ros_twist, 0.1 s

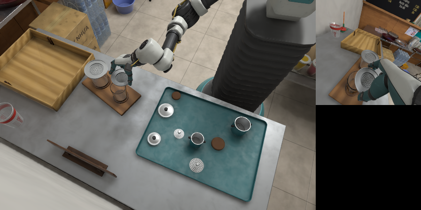R 406 -648 145, 24 -14 -96, -38 -92 4, 87, tips 16 2 126, 24 104 125, 0 105 126, -10 40 66, -22 39 60. Base. Camera 902 -380 943, -44 -10 -89, -21 98 0

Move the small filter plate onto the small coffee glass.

twist: {linear: {x: 0.089, y: -0.032, z: -0.042}, angular: {x: 0.00, y: 0.00, z: 0.00}}
gripper: {position: 0.072}
thumb: {thumb_x: 0.000, thumb_y: 0.000, thumb_z: 0.000}
index: {index_x: 0.000, index_y: 0.000, index_z: 0.000}
middle: {middle_x: 0.000, middle_y: 0.000, middle_z: 0.000}
ring: {ring_x: 0.000, ring_y: 0.000, ring_z: 0.000}
little: {little_x: 0.000, little_y: 0.000, little_z: 0.000}
cmd_vel: {linear: {x: 0.000, y: 0.000}, angular: {z: 0.00}}
